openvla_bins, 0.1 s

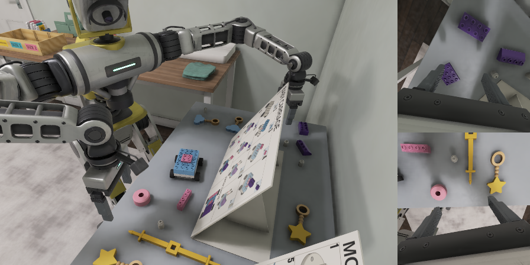R -192 151 564, 0 80 61, -16 60 -79, 98. L 332 -67 912, -1 79 61, 3 61 -79, 78. Base. Camera 574, 0 -80 -61

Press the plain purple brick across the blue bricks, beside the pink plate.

128 128 128 128 128 128 226 145 131 132 128 139 136 182 128 128 128
